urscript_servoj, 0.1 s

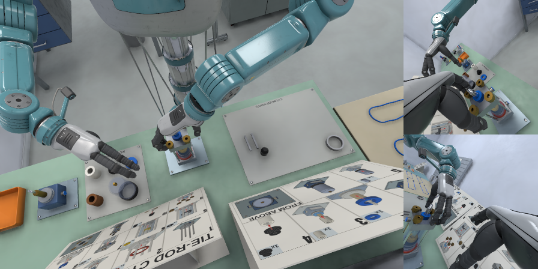R joints 42 17 -46 68 91 -46 -50, 524 0 203, 4 47 -88, 44 78 44, 96, tips 15 -12 123, 21 106 124, 4 106 125. L joints 38 37 -54 97 64 -58 -23, 437 119 163, 1 0 -100, -42 91 -1, 73, tips 15 -5 125, 21 -93 125, 2 -93 125. Torso joints 509. Base. Camera 658 256 669, -42 -15 -90, -14 99 -10
servoj([0.7412, 0.3052, -0.8062, 1.1889, 1.5842, -0.7978, -0.8648]) # right
rq_move(0) # right
set_thumb([0.015, -0.012, 0.123]) # right
set_index([0.021, 0.106, 0.124]) # right
set_middle([0.004, 0.106, 0.125]) # right
servoj([0.6646, 0.6458, -0.9343, 1.6984, 1.1144, -1.0107, -0.4085]) # left
rq_move(61) # left
set_thumb([0.015, -0.005, 0.125]) # left
set_index([0.021, -0.093, 0.125]) # left
set_middle([0.002, -0.093, 0.125]) # left
set_torso([0.509])
set_base([0.000, 0.000, 0.0000])

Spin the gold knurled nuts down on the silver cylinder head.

servoj([0.7396, 0.3079, -0.8084, 1.1971, 1.5793, -0.7951, -0.8577]) # right
servoj([0.5739, 0.6784, -0.9623, 1.9036, 0.9711, -1.0248, -0.2329]) # left
rq_move(72) # left
set_thumb([0.014, -0.005, 0.124]) # left
set_index([0.022, -0.089, 0.126]) # left
set_middle([0.004, -0.089, 0.125]) # left
set_base([0.000, 0.000, 0.0003])
